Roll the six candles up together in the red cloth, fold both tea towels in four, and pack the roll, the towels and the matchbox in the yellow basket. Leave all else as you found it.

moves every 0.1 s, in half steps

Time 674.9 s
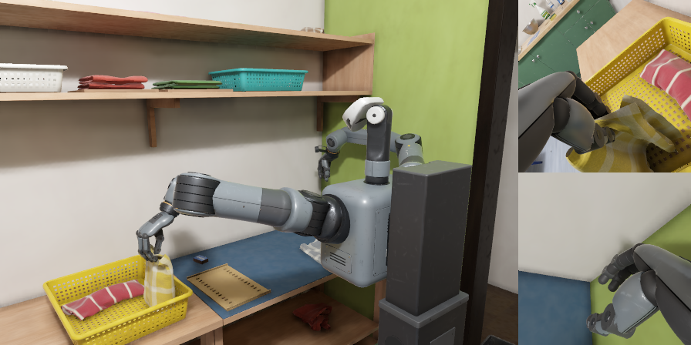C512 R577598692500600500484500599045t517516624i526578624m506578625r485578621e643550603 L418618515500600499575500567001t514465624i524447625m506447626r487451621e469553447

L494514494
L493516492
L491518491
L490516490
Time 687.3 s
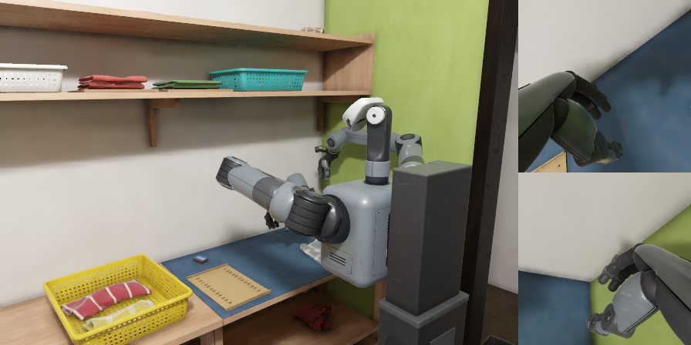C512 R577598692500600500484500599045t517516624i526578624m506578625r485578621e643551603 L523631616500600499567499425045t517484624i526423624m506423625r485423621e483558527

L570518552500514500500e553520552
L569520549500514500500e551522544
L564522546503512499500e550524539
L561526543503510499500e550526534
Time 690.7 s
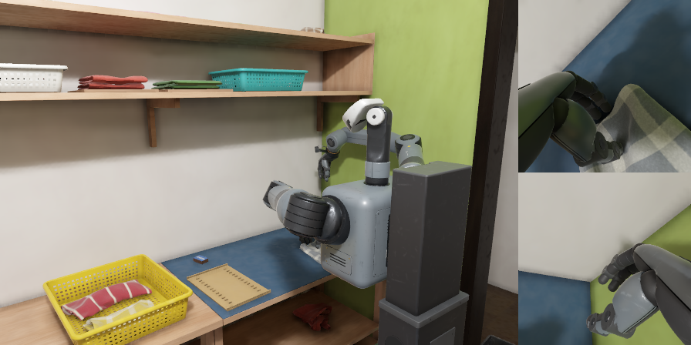C512 R577598692500600500484500599045t517516624i526578624m506578625r485578621e643551603 L558660639501600499549499413045t517484624i526423624m506423625r485423621e518582547

L498506499
L500504500
L501504498
L501506498e504494500
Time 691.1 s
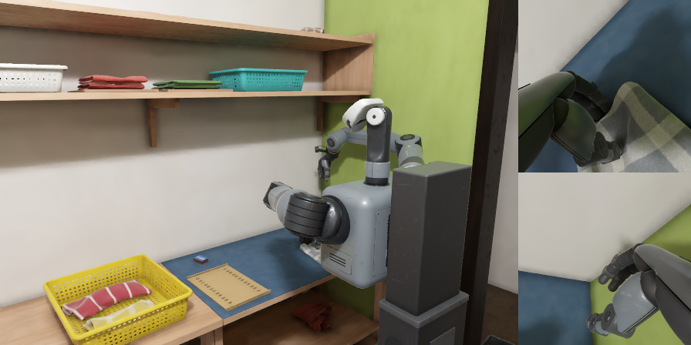C512 R577598692500600500484500599045t517516624i526578624m506578625r485578621e643551603 L558661639501600499549498413045t517484624i526423624m506423625r485423621e518583547

L500506500e504500500
L500506500e501510498
L500508500e497518496
L500500500e500498500
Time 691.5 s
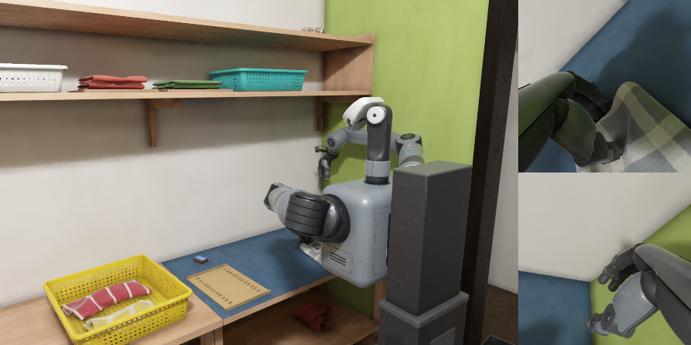C512 R577598691500600500484500599045t517516624i526578624m506578625r485578621e643550603 L558661639501600499549498413045t517484623i526423624m506423625r485423621e518584547

R499500502 Le500490500
hold
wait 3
L500502500
L500504500
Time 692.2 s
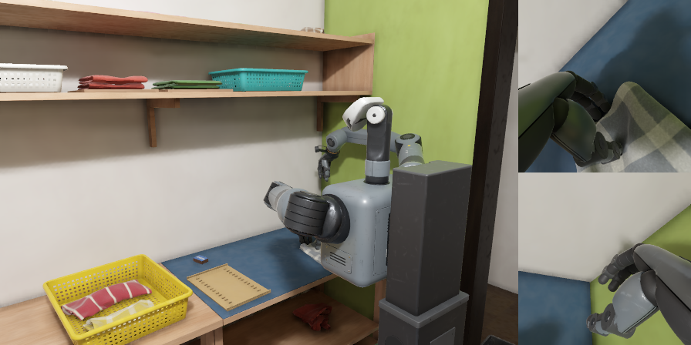C512 R577598692500600500484500599045t517516624i526578624m506578625r485578621e643550603 L558661639501600499549498413045t517484623i526423624m506423625r485423621e519583547

L500506500
Lt500499500
hold
L500508500
hold
Lt501499501
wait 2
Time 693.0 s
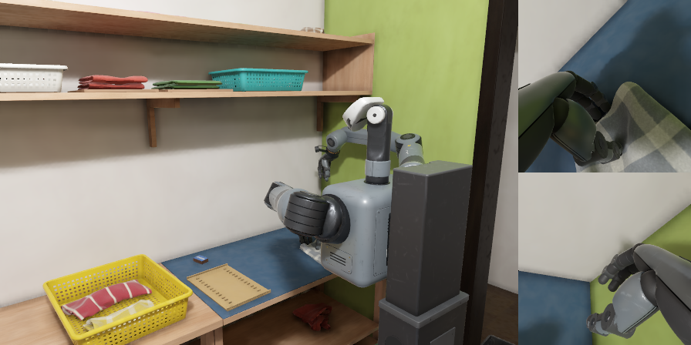C512 R577598692500600500484500599045t517516624i526578624m506578625r485578621e643550603 L558661639501600498549498413045t516484624i526423624m506423625r485423621e519583547

L498508499500500500500
L498508499498500499500
L500508500496500500500t501499500
hold
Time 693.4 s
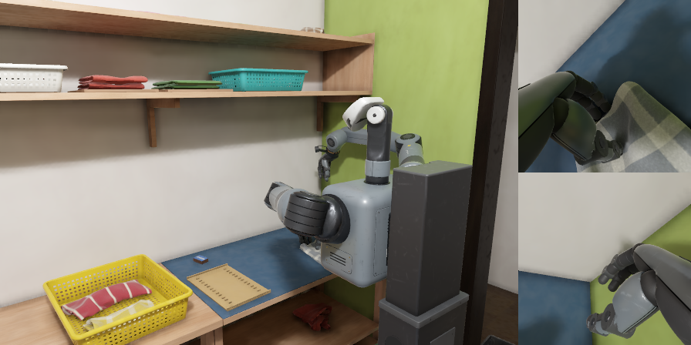C512 R577598692500600500484500599045t517516624i526578624m506578625r485578621e643550603 L558661639502600497549496413045t517484624i526423624m506423624r485423621e519583547

hold
L501506498
Lt501500499i500500501
L500506500
Lt500500499
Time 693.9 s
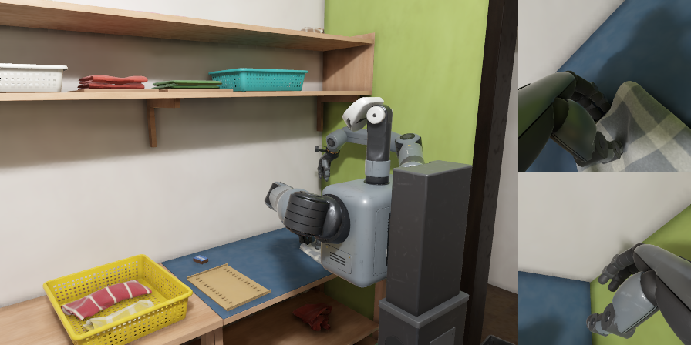C512 R577598692500600500484500599045t517516624i526578624m506578625r485578621e643550603 L558661639501600497549497413044t518484623i526423625m506422625r485423621e519583547

hold
hold
L501506498500500500500t500495500i499505500m500505500r500505500
L503506495
L504506493501502498500i499506500m500505500r500505500
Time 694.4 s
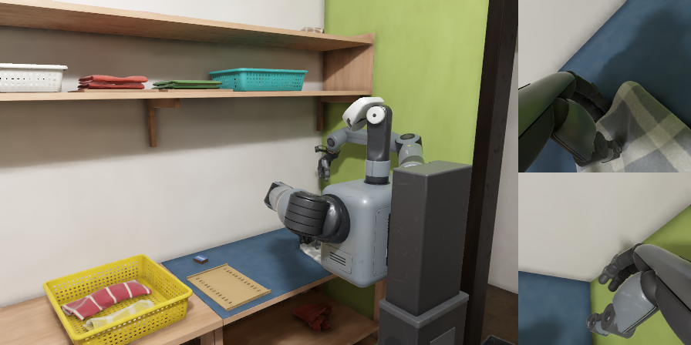C512 R577598692500600500484500599045t517516624i526578624m506578625r485578621e643550603 L558661639501600498550497413041t517482623i526423625m506425625r485425621e519583547

L505508491t500497500m500505500r500505500
L505506491498500499500t500497500i499507499m500505500r500505500
L505506491t500497501i499507500m500505500r500505500
L504508493t499498501i499507500m500505500r500505500
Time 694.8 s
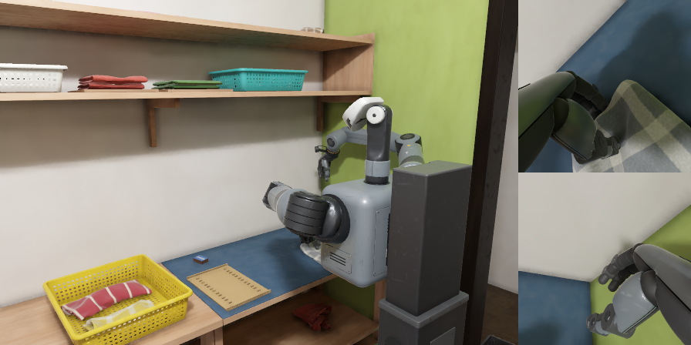C512 R577598692500600500484500599045t517516624i526578624m506578625r485578621e643550603 L558661638502600498549498413031t517477623i526428625m506430625r485431621e518583547

L505508491t499498501i499506500m500506500r500505500
L505508491t500496500i499508499m500506500r500506500
L505508491t500496500i499509499m500506500r501506500
L505506491t500496500i499507499m500506499r501506500
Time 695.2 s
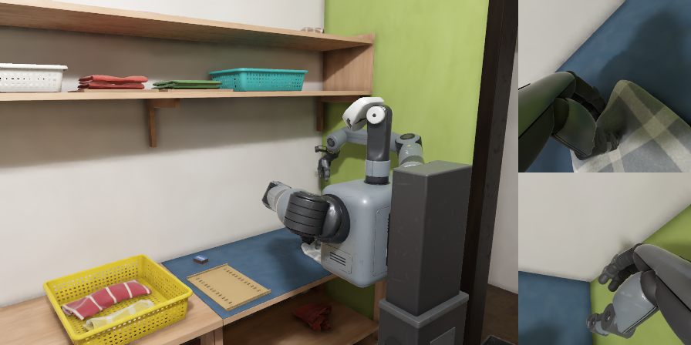C512 R577598692500600500484500599045t517516624i526578624m506578625r485578621e643550603 L559661637502600498549498413020t517472623i525435625m506436625r486438621e517582547

L505506491t499497500i499506500m500507499r501506500
L505506491t499496500i500505500m500506499r501506499
L505506491t500497500i499506500m500505500r501506499
Lt500496500i500502499m500505500r501506500
